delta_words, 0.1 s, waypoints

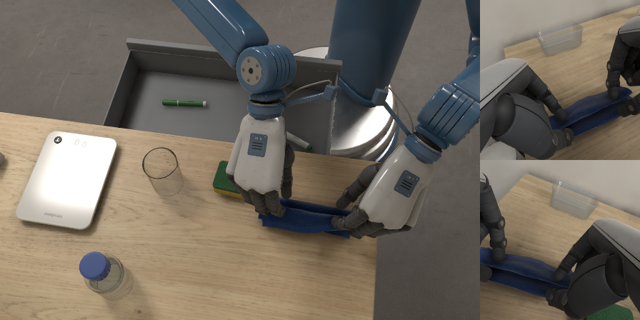R 38 878 359, 22 96 -15, -36 -7 -93, 6, tips 21 47 177, 22 86 178, 9 62 105, -14 57 93, -30 56 84. L 154 877 331, -43 90 7, 31 7 95, 6, tips 21 -47 176, 22 -86 178, 9 -62 106, -14 -58 93, -31 -56 84. Camera 1816, -5 89 46, 100 5 0

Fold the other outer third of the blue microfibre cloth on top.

R right 9 up 2 away 22 tipaway 0 open 1t500500500i500501500m500500500r500500499l500500500 L right 8 up 1 away 23 tipaway 0 open 1t500500500i500499500m500500499r500500500l501500499
